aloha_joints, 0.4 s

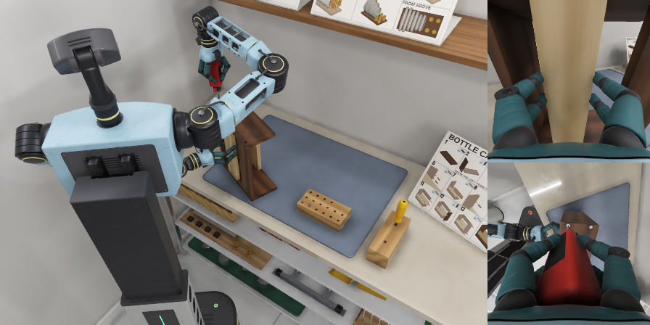R joints 99 54 -81 99 -83 106 -77, 475 -256 448, 0 -2 -100, 54 -84 2, 19, tips 21 -16 128, 19 19 130, -19 14 129, -19 -16 129. L joints 31 -4 -91 61 70 26 56, 386 -275 190, 46 -89 0, -89 -46 0, 62, tips 19 38 130, 19 -40 131, -19 -40 131, -19 38 131. Torso joints 925. Base. Camera -820 -357 1291, 71 2 -71, -5 -100 -8
[0.545, -0.075, -1.588, 1.072, 1.228, 0.445, 0.979, 0.56, 0.019, 0.038, 0.130, 0.019, -0.040, 0.131, -0.019, -0.040, 0.131, -0.019, 0.038, 0.131, 1.727, 0.945, -1.417, 1.720, -1.448, 1.845, -1.342, 0.17, 0.021, -0.016, 0.128, 0.019, 0.019, 0.130, -0.019, 0.014, 0.129, -0.019, -0.016, 0.129, 0.925, 0.000, 0.000, 0.000]

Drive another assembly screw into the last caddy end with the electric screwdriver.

[0.546, -0.074, -1.587, 1.075, 1.229, 0.444, 0.979, 0.43, 0.019, 0.000, 0.119, 0.018, 0.017, 0.103, -0.020, 0.016, 0.104, -0.020, -0.017, 0.105, 1.709, 0.949, -1.422, 1.732, -1.466, 1.831, -1.478, 0.04, 0.018, 0.014, 0.111, 0.019, -0.027, 0.095, -0.019, -0.028, 0.095, -0.019, 0.028, 0.095, 0.924, 0.000, 0.000, 0.000]
